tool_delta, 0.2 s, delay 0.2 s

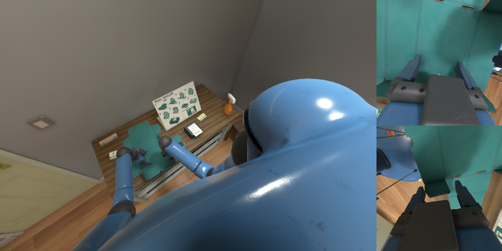R -126 848 299, 0 100 0, -54 0 84, 77. L -297 889 302, 31 93 20, 54 0 -84, 89. Base. Camera 908, 0 84 55, 100 0 0

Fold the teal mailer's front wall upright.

R500547476500500500499 L496501514500500500501 B500500500
